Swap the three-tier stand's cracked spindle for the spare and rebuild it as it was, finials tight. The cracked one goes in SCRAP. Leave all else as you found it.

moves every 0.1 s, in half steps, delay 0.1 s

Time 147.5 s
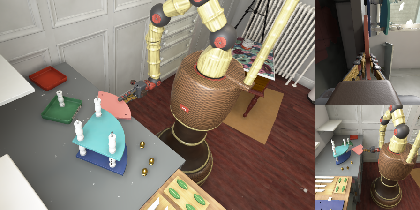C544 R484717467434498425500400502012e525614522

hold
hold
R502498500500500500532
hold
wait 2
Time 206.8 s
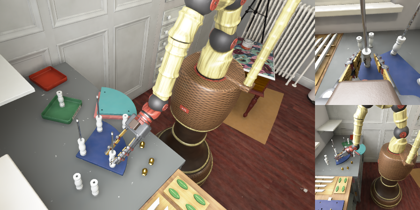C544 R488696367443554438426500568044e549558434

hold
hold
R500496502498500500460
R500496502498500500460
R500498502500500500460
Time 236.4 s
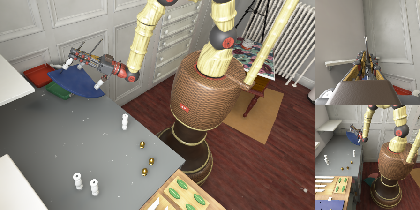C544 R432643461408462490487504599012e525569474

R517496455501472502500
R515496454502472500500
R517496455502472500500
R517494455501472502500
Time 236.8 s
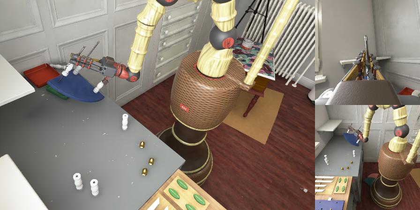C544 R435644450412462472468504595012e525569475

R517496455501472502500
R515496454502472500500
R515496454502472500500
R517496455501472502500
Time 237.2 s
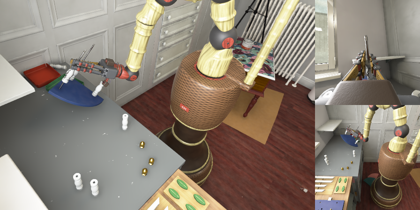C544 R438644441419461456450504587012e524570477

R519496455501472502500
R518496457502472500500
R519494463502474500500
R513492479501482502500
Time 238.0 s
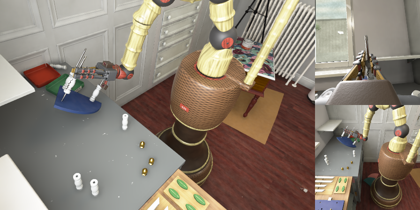C544 R443644429434461435429504570012e522571479

R511496490500490502500
R519496480500480502500
R523496475500472502500
R523494475501472502500
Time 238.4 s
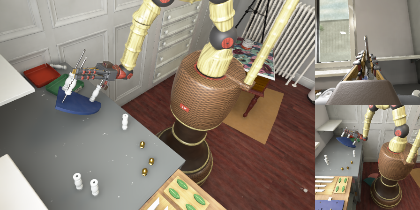C544 R444645427439461432424504565012e521572479

R524496475501472502500
R525494473501472502500
R527496474502472500500
R525494473501472502500
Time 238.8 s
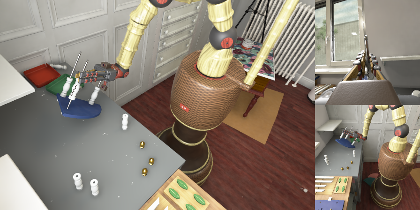C544 R448645422453461421413504549012e519574481

R524494475500474502500
R524496475500474502500
R524496475501472502500
R524494475501472502500
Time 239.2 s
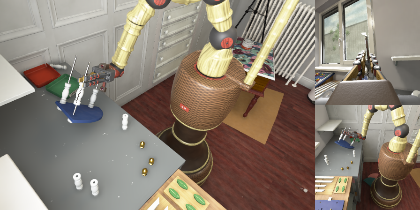C544 R453645417469460414405504532012e517576481

R524494475500472502500
R526496475500474502500
R529496474500474502500
R533496473501474502500
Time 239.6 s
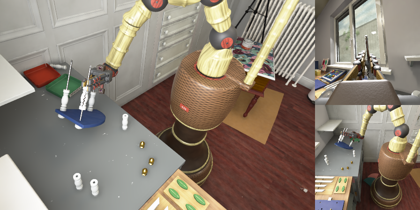C544 R457645412486460409401504513012e515579480

R542498471501474502500
R549498468500474502500
R553498467500476502500
R555498468500476502500
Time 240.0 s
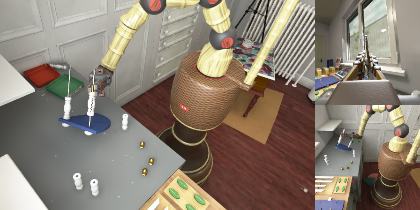C544 R464646406503460408400504495012e513580477

R553498469500476502500
R550500471500476502500
R543500475500480502500
R536498480500484502500
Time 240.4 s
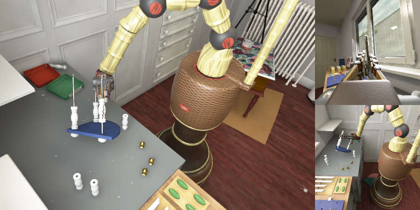C544 R474647400518460410402504479012e513582473

R526496486500490502500
R519496490500494502500
hold
R506494499500498502500
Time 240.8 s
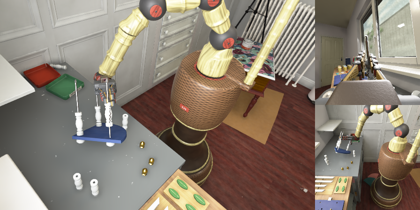C544 R480647397525460412404504471012e513583470

hold
hold
hold
R504496501
R504498501
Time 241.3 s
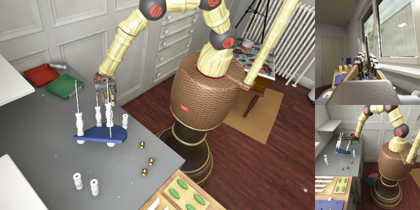C544 R480647397526460412405503470012e513583470

R503502503498500501500
R503504505
R504508501501500502500
R505508495503500503500
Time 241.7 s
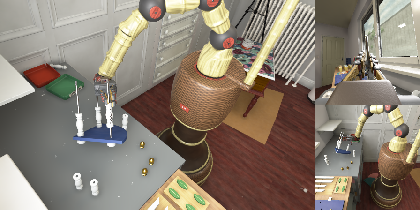C544 R480648397526460412405503470012e513584470

R507506487505500503500
R509506481508500502500
R507508479510500502500
R507508481509500504500
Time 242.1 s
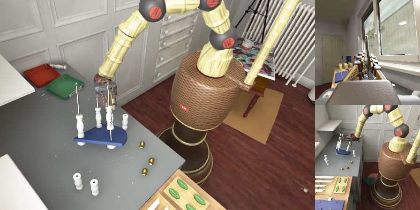C544 R481651395527463411405503470012e513584469

R507510481509502504500
R509508481509502504500
R509508480510500502500
R509506481510500502500
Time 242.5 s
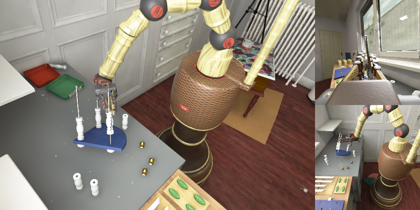C544 R482654391527470408404504471012e514582468

R507508481509500504500
R507508481509500504500
R509508481509500504500
R509508481510500502500
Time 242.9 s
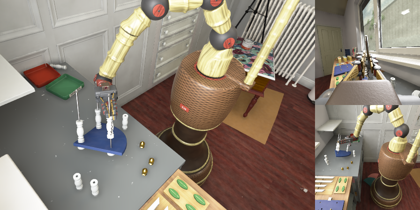C544 R482656387528477407404504471012e515581466

R509508481509500504500
R507508481509500504500
R507508481509500504500
R507508481510500502500
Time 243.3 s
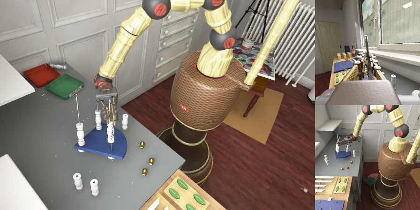C544 R484659383528484405404504471012e516579465

R507508479510500502500
R507508481509500504500
R507508481509500504500
R507508481511500505500
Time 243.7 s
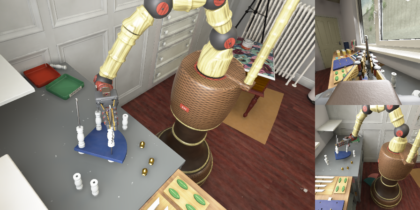C544 R485661379529491405404505471012e517577463

R509510481511500505500
R508512483509500504500
R506512483510500502500
R506512485510500502500
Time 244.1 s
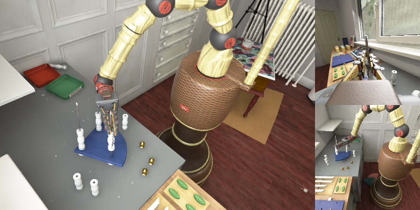C544 R486664375529499404404505471012e519575461

R506512485512500503500
R506512485511500505500
R506512485509500504500
R503512486509500504500
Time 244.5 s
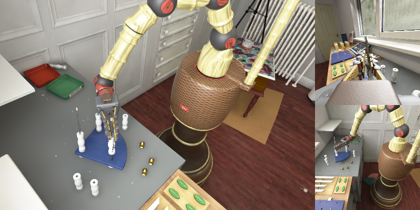C544 R487667371529506404404506472012e520573458

R505514487510500502500
R505514487512500503500
R505514487511500505500
R504512491509500504500
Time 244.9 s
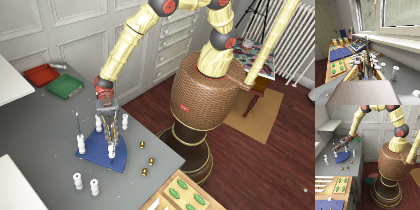C544 R488670368529514405404506472012e521572456

R504510493508500502500
R503508495506500501500
R503506497
R502502499503500503500
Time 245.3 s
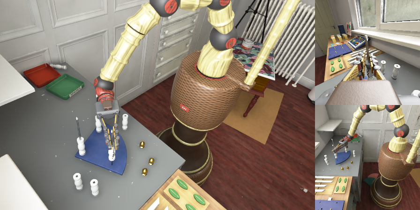C544 R488673365528519406404506472012e522571455

hold
hold
hold
R501498502500500500500
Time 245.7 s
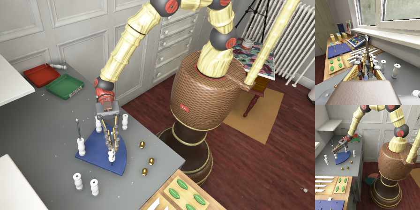C544 R488674365528521406404506472012e522571454

hold
R500498502
R500498502
R500498502502500500500
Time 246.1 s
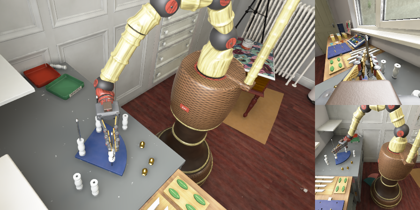C544 R488674364528521406404506473012e522571454

R500500502
R500498502
hold
R501498504500500500500
hold
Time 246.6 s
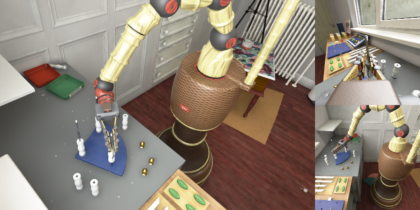C544 R488674364528522407404507473012e522571454

hold
R501498502500500500534
hold
hold
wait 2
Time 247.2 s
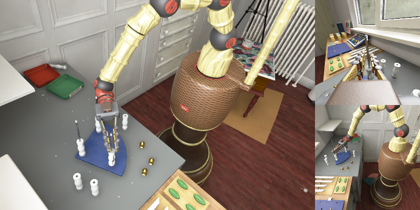C544 R488675364528522407404507473017e522571454

hold
hold
hold
hold
